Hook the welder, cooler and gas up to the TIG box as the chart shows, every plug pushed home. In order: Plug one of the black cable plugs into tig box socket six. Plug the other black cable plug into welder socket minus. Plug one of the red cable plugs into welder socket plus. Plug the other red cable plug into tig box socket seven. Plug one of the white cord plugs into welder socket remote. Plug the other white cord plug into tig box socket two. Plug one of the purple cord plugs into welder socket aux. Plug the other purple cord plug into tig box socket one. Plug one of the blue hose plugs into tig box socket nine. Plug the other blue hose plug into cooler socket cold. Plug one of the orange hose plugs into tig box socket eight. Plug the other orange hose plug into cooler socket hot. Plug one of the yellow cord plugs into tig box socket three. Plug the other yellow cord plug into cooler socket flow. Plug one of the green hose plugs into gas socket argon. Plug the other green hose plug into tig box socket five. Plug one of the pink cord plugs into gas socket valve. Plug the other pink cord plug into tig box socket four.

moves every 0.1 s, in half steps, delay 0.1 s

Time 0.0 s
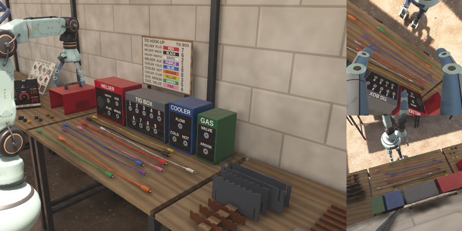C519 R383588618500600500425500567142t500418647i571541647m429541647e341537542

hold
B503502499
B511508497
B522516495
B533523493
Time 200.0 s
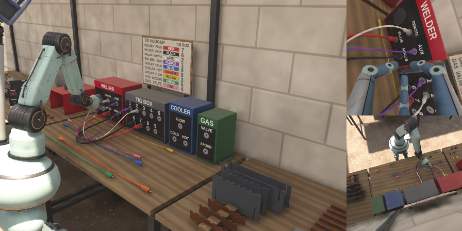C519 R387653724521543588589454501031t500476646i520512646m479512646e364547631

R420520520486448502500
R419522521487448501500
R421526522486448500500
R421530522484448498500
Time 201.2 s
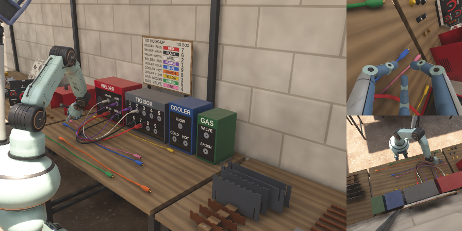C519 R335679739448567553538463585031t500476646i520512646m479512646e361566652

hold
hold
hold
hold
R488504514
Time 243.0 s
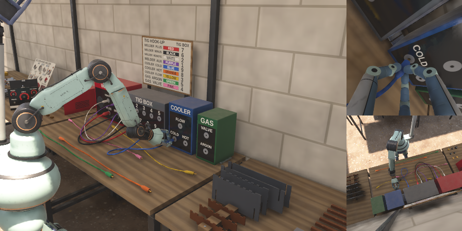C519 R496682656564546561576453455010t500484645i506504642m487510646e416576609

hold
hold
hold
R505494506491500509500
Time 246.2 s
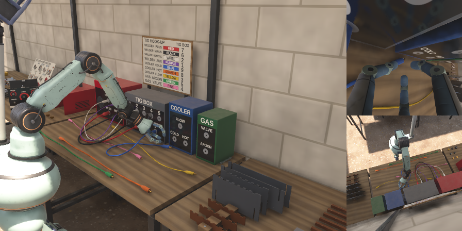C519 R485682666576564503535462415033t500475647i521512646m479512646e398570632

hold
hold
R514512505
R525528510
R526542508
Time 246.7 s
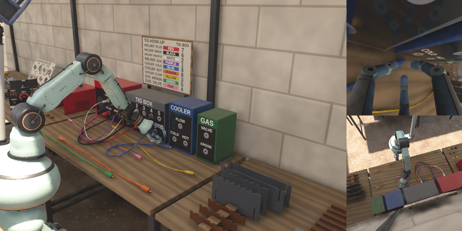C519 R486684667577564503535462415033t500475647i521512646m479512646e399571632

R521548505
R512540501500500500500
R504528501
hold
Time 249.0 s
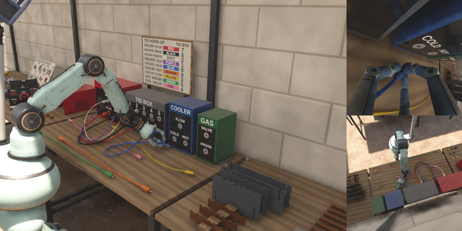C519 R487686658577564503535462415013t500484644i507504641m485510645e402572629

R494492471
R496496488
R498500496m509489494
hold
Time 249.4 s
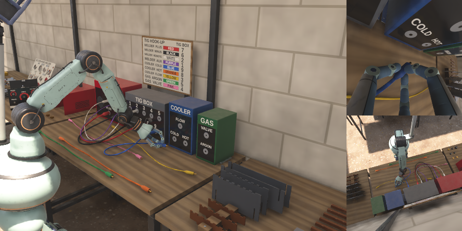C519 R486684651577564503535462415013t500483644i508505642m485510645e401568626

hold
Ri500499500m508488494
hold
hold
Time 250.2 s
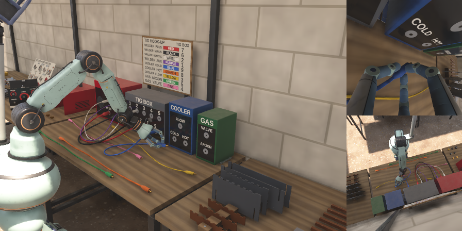C519 R486684651576564503536461415017t500481645i511506644m484508645e401567625

R502494490503470492500
R501494491505462493500
R503496492506460495500t500506497i499499499
R505496496508460496500t500508496i497498498m508492495
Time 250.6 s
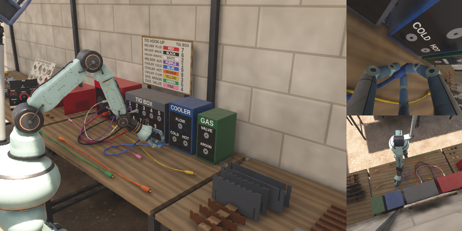C519 R486682649577560520551460424016t500482645i510506642m483508645e404566620

R507496497510460497500t500509495i495497497m510491494
R508498499510458497500t500510495i494497497m512490493
R510498500508460499500t500511495i494496497m514488492
R513498502510460500500t500512494i493496496m516487490
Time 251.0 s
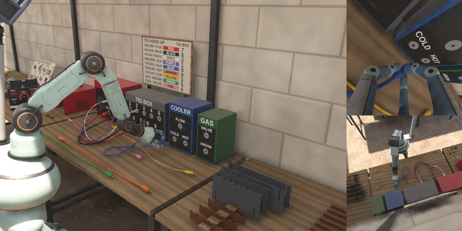C519 R488681649569556546570462440013t500483644i507504640m483508645e409567611

R517498507512460501500
R522498511510460502500m516488490
R526498516510462502500i495497497
R526502516509470504500
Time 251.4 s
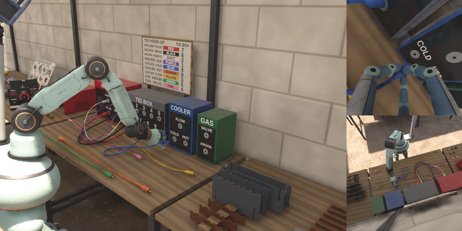C519 R491681651552552567585466460012t500483644i505503640m483508645e416572603

R520502514505482503500
R512500511t499508497i501500501m511492494
R505500506t499508497
Rt499508497i501499500
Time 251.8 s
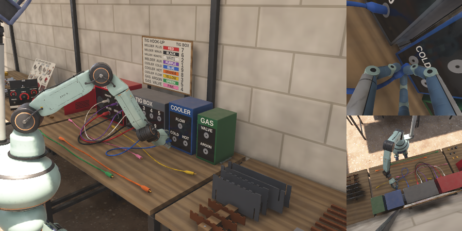C519 R495681654540550576591469472012t500483645i506503640m483508645e420578601

Rt499508496
hold
hold
hold
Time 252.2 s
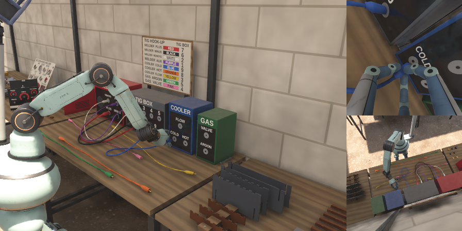C519 R495681654541550576591469472013t500483645i507503640m484509645e420578601

hold
R508496506500492500500
R515494510500486500500
R514500508
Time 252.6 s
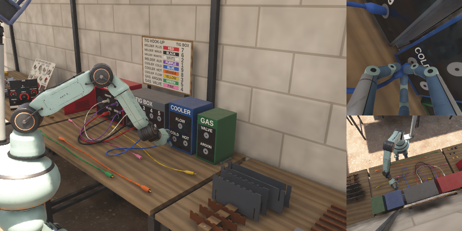C519 R496681655538550578592469475013t500483645i507503640m484509645e421579601

R508504506
R504502505
R505502503
R507500505
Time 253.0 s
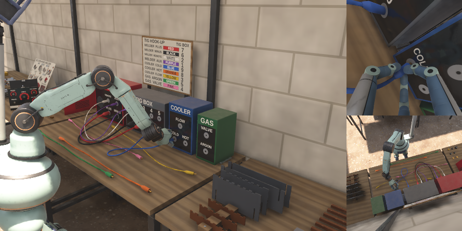C519 R498681656536550579592469477013t500483645i507503640m484509645e422581601

R507498507
R509498511t499509495i499498499
R511500512t499511495i497497498m512491493
R509500511t499513494i495497497m515491492
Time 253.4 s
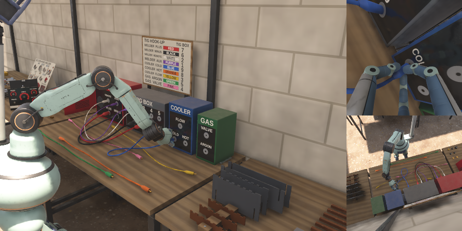C519 R499681657536550579592469477013t500481645i506502640m483507645e422582601

Rt499515493m516492492
Rt499515493m517493492
Rt499515493
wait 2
R509498509
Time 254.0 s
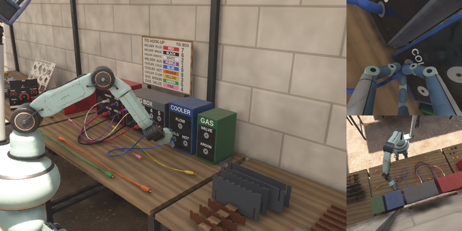C519 R499681658536550578592469477012t500482645i505501639m483506644e422582601

R509496509
R507496510
R507498510
hold
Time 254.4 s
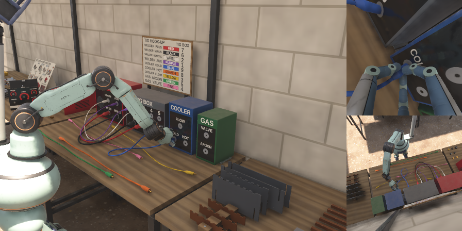C519 R500680658536550578592469477011t500483645i505501639m483506645e422582602

Rt499514493i497499499m518494492
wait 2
Rt499514493
Rt499514493m518493491
Rt499514493i498499499
Rt499514493
Rt499510495m513495494
R502500504t500504499i499500500m505498499
R500500500t500499500i501501500m499500500
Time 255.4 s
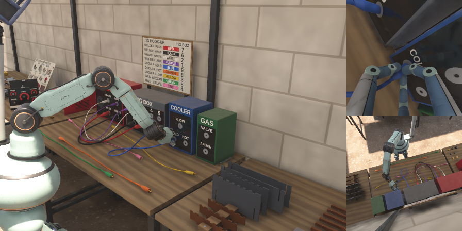C519 R500680658536550578592469477011t500483645i505500639m483507645e422582602

Rt500497500i503502500m497501500
R500500500501500498500t500496500i504502501m497502500
R497502498505508493500
R493506495509516487500m500501500
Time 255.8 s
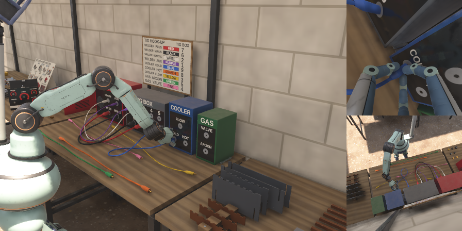C519 R500680658536550579592469477017t500479645i507502639m480508645e422582602

R491506496509518484500t500500499
R492508497507520483500
R492506497507520483500
R492508494507520483500
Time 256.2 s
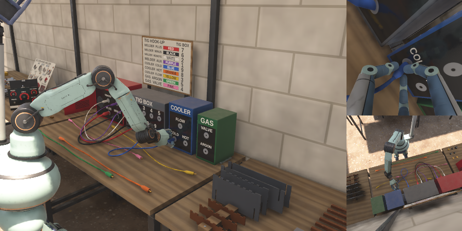C519 R499681657551540576585461464019t500478645i508502640m480509645e421582604

R493508495505520482500
R493506495504520483500
R495504497502512490500i500500499
R498502499
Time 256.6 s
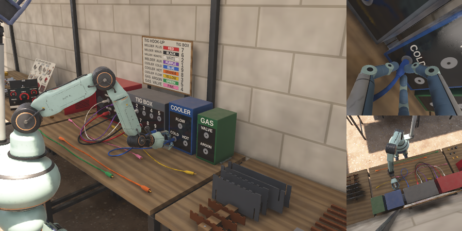C519 R498682656566530569573453450020t500478645i509503640m480509645e421584608

hold
Rt500496502i509508506m502501501
Ri510508507
Rm503500501
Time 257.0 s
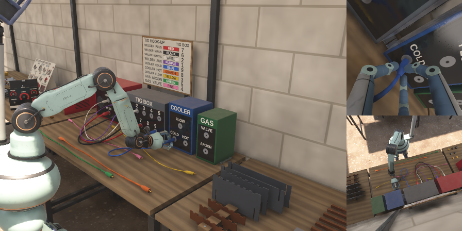C519 R497683656568528568571452449021t500477645i511504641m480509645e421585608

Rm503499501
Rm504498500
Rm504498500
Rm504498500
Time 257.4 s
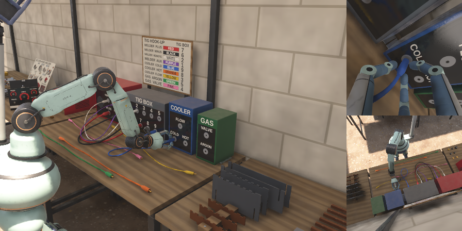C519 R497683656568528568571452449029t500474646i519511646m484509647e421585608

Rm504498500
Rm504498500
Rm504498500
Rm504497500
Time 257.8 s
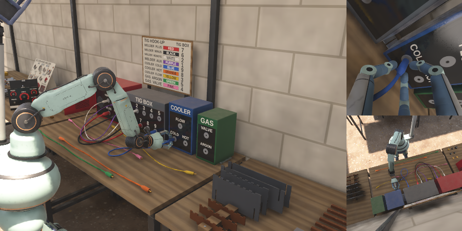C519 R497683656568528568571452449025t500474646i519511647m488507647e421585608

Rm504497500
Rt500501500i499500500m502499499
Rt500514495i483491492m516491489
Rt500522490i474485484m525486480
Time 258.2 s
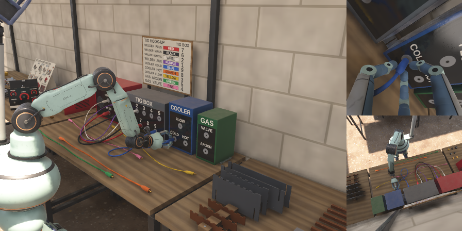C519 R497683656568528568571452449023t500474647i519511647m491505647e421585608

Rt500516493i481489489m519488486
Rt500517492i485491490m519486485
Rt500521490i481489487m522484481
R499500502t500524488i477487483m525482477
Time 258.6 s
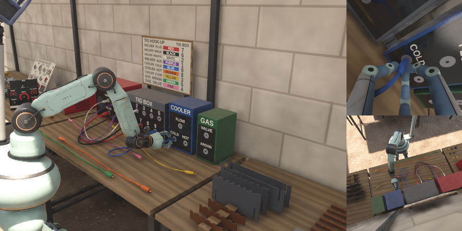C519 R498683656568528568571452449011t500478645i510506643m496506644e421585608

Rt500527485i474485479m528480472
R502500501t500530482i470483474m531478467
Rt500533479i467481469m533476462
hold
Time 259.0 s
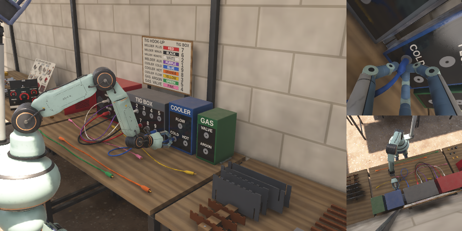C519 R498682656568528568571452448011t500479645i511506643m497506644e421585608

hold
R505504496
R509506491
hold
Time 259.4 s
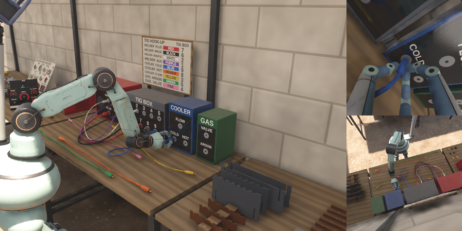C519 R498682656568528568571452449011t500479645i512505643m498506644e421585608

R505504496
hold
hold
hold
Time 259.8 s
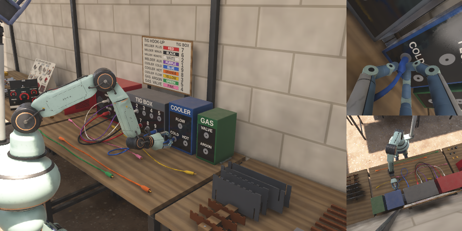C519 R499683655568528568571452449012t500479645i514503643m501506643e422585607

R504502498
R505502496
R509504501
R514504508
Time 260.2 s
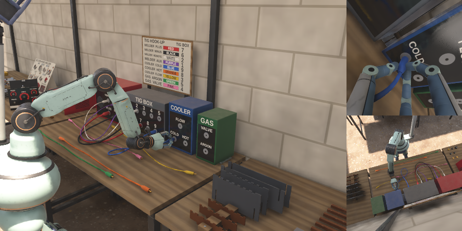C519 R499683655568528568571452449012t500479645i514503643m502506643e422585607

R520504514
R523506519
R524504522
R524504522m526476466
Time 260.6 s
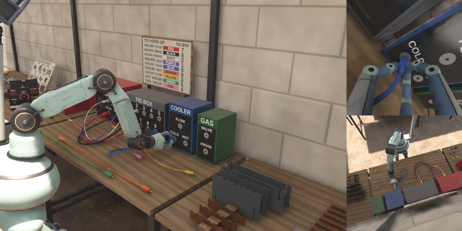C519 R500683655567528569571452449013t500479645i515503643m504506642e422586607

R519506518m521477471
R515508513m519478474
hold
R517504514
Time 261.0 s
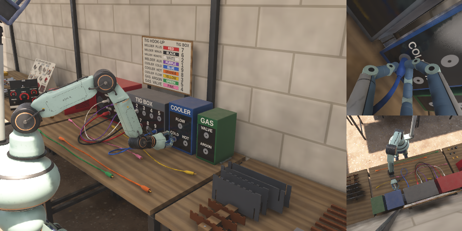C519 R501683656567528568571452449017t500479645i518499643m511505637e423587608

hold
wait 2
Rt500517492i478492488m511489489
Rt500501500i499500500m501500500
Rt500498500i501501500m498501500
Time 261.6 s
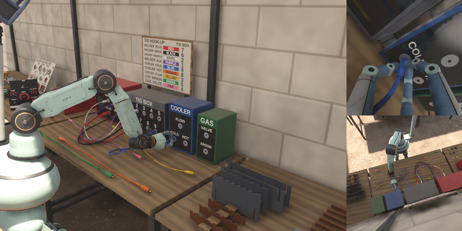C519 R501683656567528568571452449018t500479645i518499643m511505637e423587608

Rt500496500i502502501m496502501
R508502506t500493500i504506501m484506504
Rt500492500i506508502m476511507
Rt500493501i504515503m474507508
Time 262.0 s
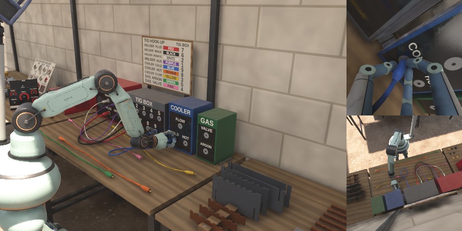C519 R503684658568528568571452449023t500473645i522502644m503508639e423588609

Rt500500501i501510502m480503506
Rt500505501i499506501m487500503
hold
Rt500503500i499500500
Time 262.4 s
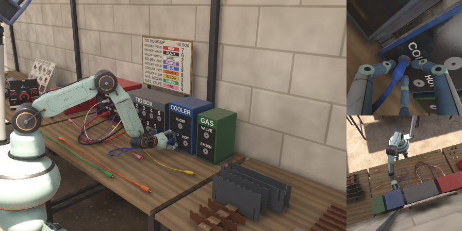C519 R503684658568528568571452449038t500472647i524513646m479513646e423588609

hold
Rm499500500
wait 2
R497500498t500503499i496498499m504498499
R495500494t500515494i482490492m518489492
Rt500505498i494497498m506496498
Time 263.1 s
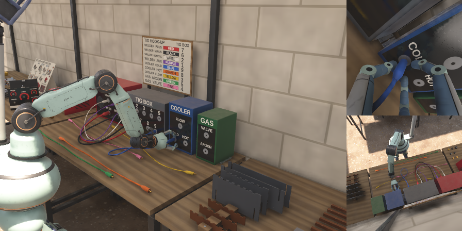C519 R503684658568528568571452449034t500475646i522512646m479513646e423588609

R497500498t500518492i481489489m519489489
R492498497500502500500t500520491i480489488m518489488
R488498496t500514494i487492493m511494494
R483498496t500511496i493492496m502499500
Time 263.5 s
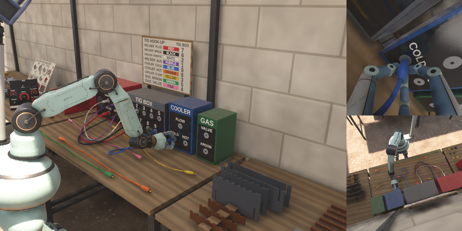C519 R502684657568528567571452448005t500483644i507508640m496502637e422587609

R481494496t500506498i500495500m498503503
R479492495500500500500t500503500i503497502m495504505
R481492496t500501500i504497502m494505505
R486496500t500500501i505497502m495504504
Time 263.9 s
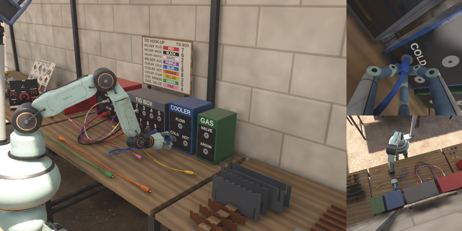C519 R499683656569529566571452448007t500485644i507510642m493503641e421585609

Ri505496502m496503503
Ri505496501m497502502
Rt500504499i501494500m502499500
Rt500515493i488486491m516491490
Rt500526484i475478477m529484476
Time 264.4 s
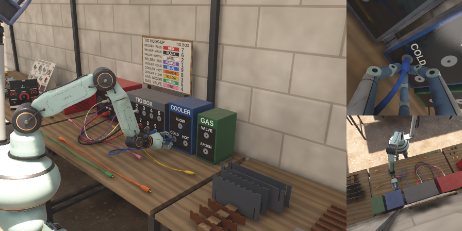C519 R498683656569529567570452448012t500485645i508512644m489506644e421585609

Rt500531478i469474467m532482469
Rt500529479i473476471m527486475
hold
Ri478478474m527488475
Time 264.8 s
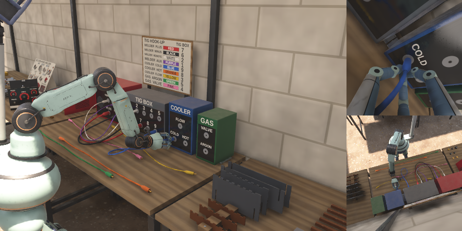C519 R497684656569529567571452448000t500490643i498509640m496499639e421585609

R499494502t500493503i510496507m490509507
hold
R503496507i508495506m491509507
R506500512i503493502
R510502517i502493502
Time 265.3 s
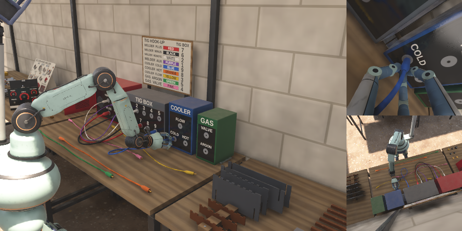C519 R498683656569529567571452448009t500484646i501509645m488504645e421585609

R513504519i502493502
R511500515i502492502
R508498513i501492502
R506500512t500516493i489485489m520490489
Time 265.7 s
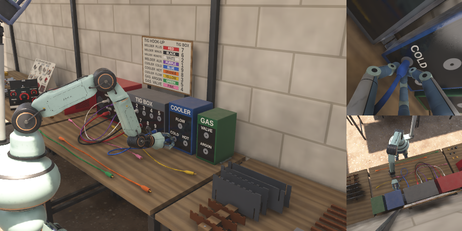C519 R500684658569529567571452448013t500481647i498507645m485507647e421586610

R503504510t500529483i476478471m535482472
R503502510t500537474i469474456m543478458
R503498510t500534476i470473459m539485463
Rt500530479i476474465m532492473
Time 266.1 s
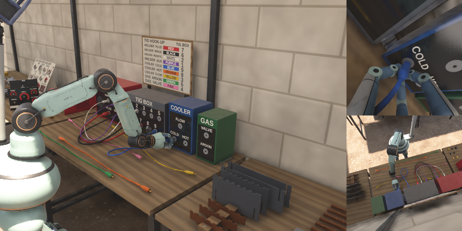C519 R500685660569529567571452448006t500488644i490507641m494493640e422587611

R503494502
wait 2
Rt500527482i478478470m528491476
Rt500514492i493488487m515497491
Rt500498500i515501502m495508503
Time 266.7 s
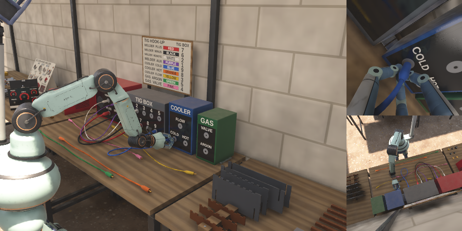C519 R500684660568529567571452448008t500488644i488507640m493493639e422587611

Rt500492502i526507506m487513507
Rt500491503i525507507
Rt500493502i521506506m490509505
Rt500496501i516502504m498508502
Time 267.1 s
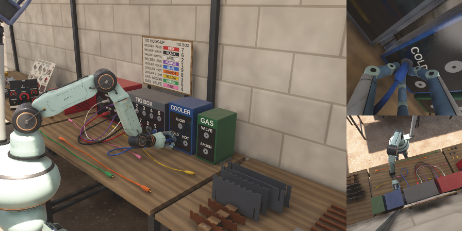C519 R501684660569529567571452448021t500479647i509514645m483504645e422587610

Rt500499500i509496502
Rt500502499i503495500
Ri499496499
Rt500502500i498499499
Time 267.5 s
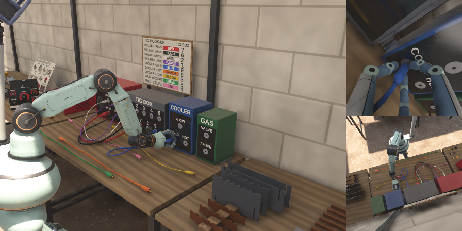C519 R501684660569529567571452448027t500478647i520511647m482510647e421587611

hold
Ri499500500
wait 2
Rt500496500i503502500m497502500
R498500499
R497500500t500497500
R494500501500502500500
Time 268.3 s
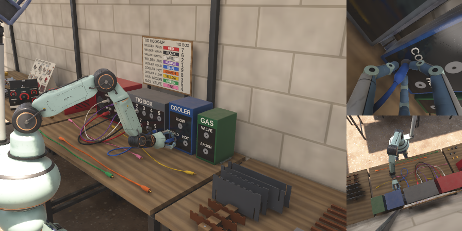C519 R501684660569529567571452448030t500477647i520511646m481511647e421587611

R491500499501504498500
R487500494502508497500
R487500491505510496500
R487498491505510496500
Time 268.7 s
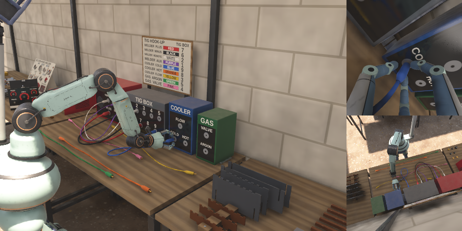C519 R499684659571527565568452445032t500476647i521512646m480512647e421586612

R487500494503510495500
R487500494502510497500
R492500494501508498500
hold
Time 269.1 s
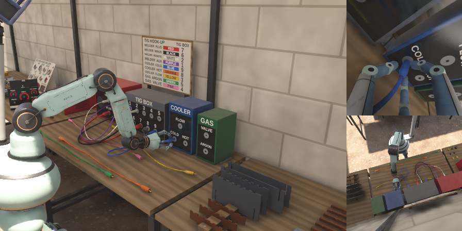C519 R496684658576523560563452439032t500476647i521512646m480512647e420587614

hold
hold
hold
R498500499t500506500i496498500m504497500
R497500498
